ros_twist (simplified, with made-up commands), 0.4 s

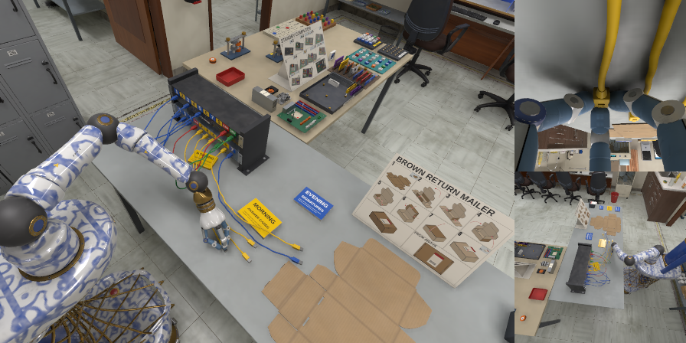R 448 -266 18, -14 -63 -77, 76 -56 32, 9, tips 0 -14 145, 13 9 146, -6 4 146. Base. Camera 166 -582 944, 52 38 -77, 67 -74 8

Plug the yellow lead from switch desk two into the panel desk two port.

twist: {linear: {x: 0.000, y: 0.000, z: 0.056}, angular: {x: 0.00, y: 0.00, z: 0.00}}
gripper: {position: 0.000}
thumb: {thumb_x: 0.000, thumb_y: 0.007, thumb_z: -0.004}
index: {index_x: -0.006, index_y: -0.004, index_z: -0.003}
middle: {middle_x: 0.003, middle_y: -0.002, middle_z: -0.002}
cmd_vel: {linear: {x: 0.000, y: 0.000}, angular: {z: 0.000}}
